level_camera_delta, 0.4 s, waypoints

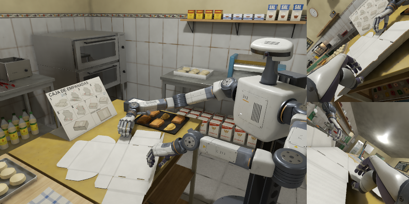R -146 654 1081, -12 75 -65, -15 -66 -73, 27, tips 15 21 124, 21 63 125, 4 62 125, -12 63 122, -28 66 109. L 18 618 794, -25 96 9, 91 27 -33, 18, tips 16 -29 124, 23 -63 126, 5 -62 124, -14 -62 122, -27 -63 110. Base. Camera 1568, 0 38 93, 100 -1 0

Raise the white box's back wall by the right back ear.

R502503504500500500492t500500500i500491500m500492500r500492500l500492500 L471479548496491487526t499513500i498486500m500485501r501485499l500484500 B500500500
